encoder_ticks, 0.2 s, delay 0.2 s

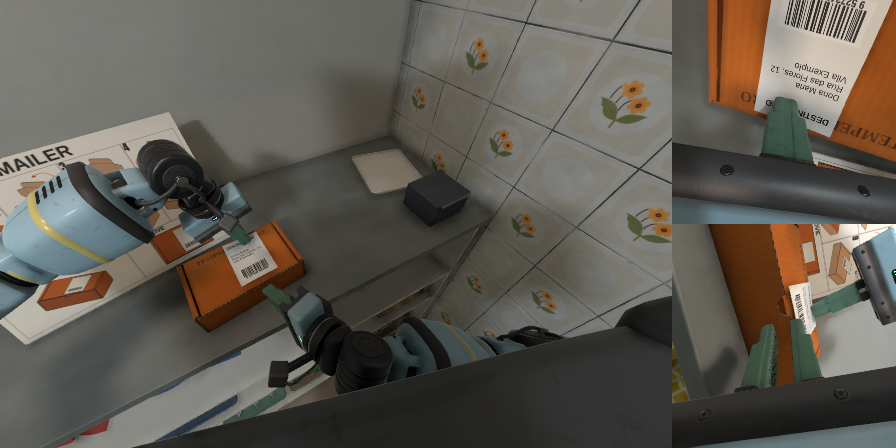R joints 47 25 -74 128 155 56 -30, 395 55 68, 76 59 -25, 24 10 97, 14. L joints 90 31 -69 94 -105 86 -100, 536 109 79, 10 -24 -97, -37 89 -26, 0. Torso joints 453. Base. Head -12 48. Camera 162 -16 506, 65 -14 -75, -21 -98 0
2581,2332,1201,3501,3815,2689,1710,14,3073,2405,1260,3120,857,3022,914,0,453,0,0,2048,1913,2598

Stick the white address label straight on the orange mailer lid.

2597,2326,1203,3468,3874,2693,1704,14,3069,2404,1258,3116,856,3019,912,3,452,0,0,2048,1913,2598
